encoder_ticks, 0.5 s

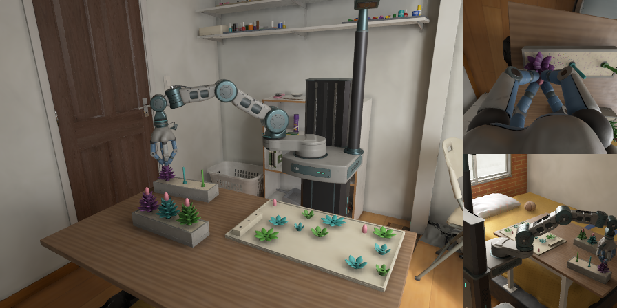R joints 67 -22 49 55 1 76 -99, 478 -516 146, -1 0 -100, 60 80 0, 11, tips 0 -15 157, 15 0 157, 0 15 158, -15 0 157. Torso joints 585. Base. Camera 1450 539 601, -78 -55 -30, -57 82 -4
2812,1803,2607,2670,2054,2918,922,11,0,-15,157,15,0,157,0,15,158,-15,0,157,585,0,0,2048

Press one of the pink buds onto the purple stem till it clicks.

2812,1803,2627,2679,2053,2891,922,0,0,1,149,-8,0,144,0,-8,143,6,-1,145,585,0,0,2048
